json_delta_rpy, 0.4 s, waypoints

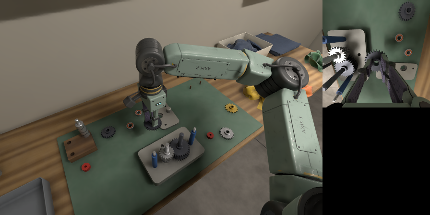R 667 62 970, 1 0 -100, 100 -6 1, 22. Base. Camera 369 227 1421, 54 -37 -75, -55 -83 1

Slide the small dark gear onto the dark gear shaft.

{"arm": {"position": {"x": -66.4, "y": -20.0, "z": 63.9}, "rotation": {"roll": -0.2, "pitch": 0.4, "yaw": -2.8}, "grip": 0.10}, "base": {"forward": -0.2, "left": -0.2, "turn_left": 0.0}}
